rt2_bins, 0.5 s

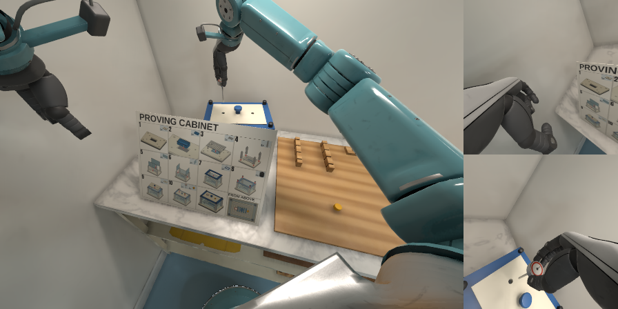R 693 -210 302, 0 0 -100, 100 -9 0, 26, tips 15 25 124, 24 66 126, 7 66 125. L 457 138 345, 0 0 -100, -82 -58 0, 30, tips 16 -16 107, 16 -78 107, 6 -44 74. Base. Head -22 46. Camera 157 -31 506, 65 -26 -72, -37 -93 0

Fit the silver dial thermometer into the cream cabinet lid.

0 127 126 112 130 127 128 225 128 128 128 128 128 128 128 128 128 128 128 128 128 128 128 175 128 128 128 128 128 128 128 128 128 128 128 128 128 128
